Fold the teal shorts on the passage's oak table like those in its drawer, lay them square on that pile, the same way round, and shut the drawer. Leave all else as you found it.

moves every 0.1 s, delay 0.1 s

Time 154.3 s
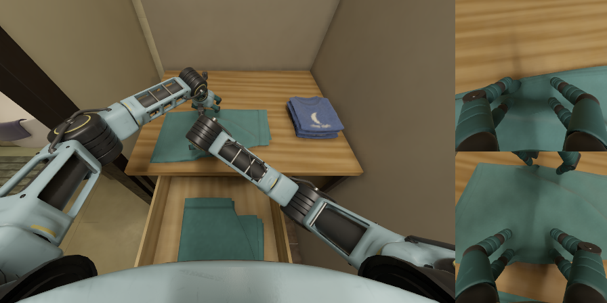C556 R476617340489582556598500520058t519463631i519537631m481536631r481463631e544600274 L476617388510584554598500482057t519537631i519464632m481463631r481537631e426565297 E500555

R496504500
R497503500 L501502499
Re502498503
hold
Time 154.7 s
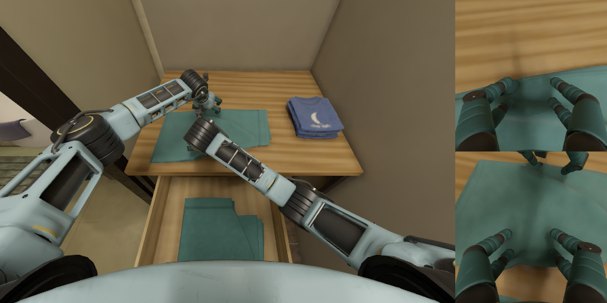C556 R474619341489582556598500521058t519463631i519537631m481536631r481463631e543600274 L476618388510584554598500482057t519537631i519464632m481463631r481537631e426565297 E500555

hold
hold
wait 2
R501500499 L500500498
R501502499 L500502498
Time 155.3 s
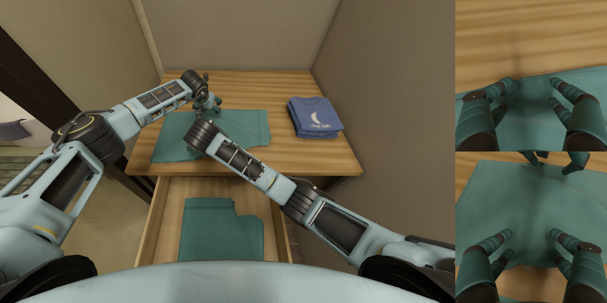C556 R474619341488582556598500521058t519463631i519537631m481536631r481463631e544600274 L476618389510584554598500482057t519537631i519464632m481463631r481537631e426565297 E500555

R501503499 L500504498
R501504499 L500505499
R501504499 L501505499
R500505499 L501505499
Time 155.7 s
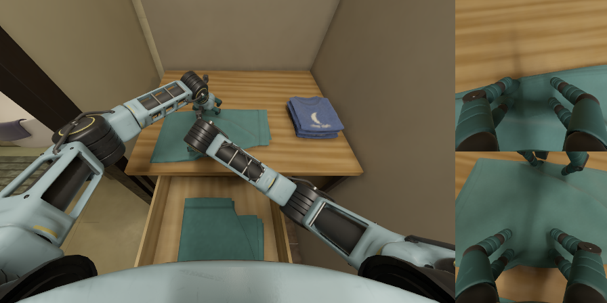C556 R475620341488582556598500521058t519463631i519537631m481536631r481463631e544600274 L476620389510584554598500482057t519537631i519464632m481463631r481537631e426566297 E500555

R500505499 L501505499
R500505499 L500505499
R501504499 L500505498
R501504499 L500505498
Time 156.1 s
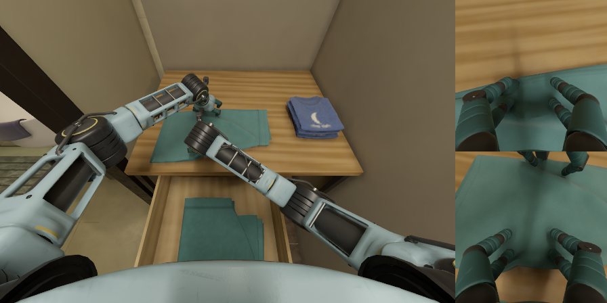C556 R474622341488582556598500521058t519463631i519537631m481536631r481463631e544601274 L476622389510584554598500482057t519537631i519464632m481463631r481537631e427566296 E500555

R501504499 L501504499
L501503499
L501502499
R500501499
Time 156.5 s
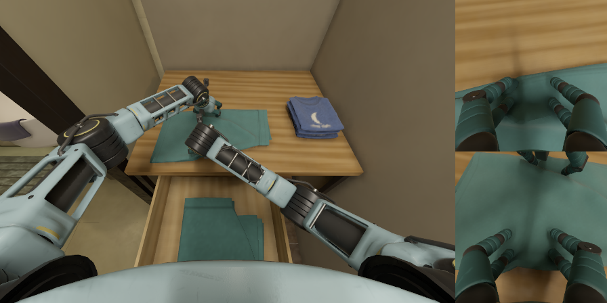C556 R474623341488582556598500521058t519463631i519537631m481536631r481463631e544601273 L476624389510584554598500482057t519537631i519464632m481463631r481537631e427567296 E500555

hold
R500501499 L500500499
R501501499 L500501499
hold
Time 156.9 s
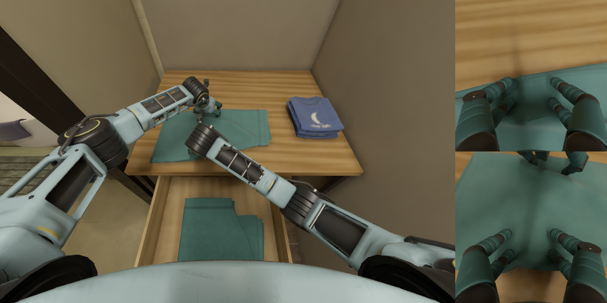C556 R474624341488582556598500521058t519463631i519537631m481536631r481463631e544601273 L476624389510584554598500482057t519537631i519464632m481463631r481537631e427567296 E500555

R501501499 L501501498
hold
R500501499
L500501499
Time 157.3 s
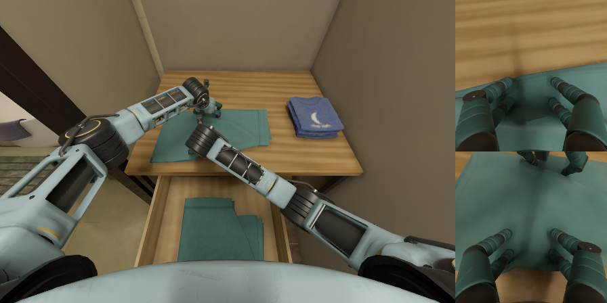C556 R474624341488582556598500521058t519463631i519537631m481536631r481463631e544601273 L476624388510584554598500482057t519537631i519464632m481463631r481537631e428567296 E500555

R501501499
R501501499
R501501499
R500501499 L501501499
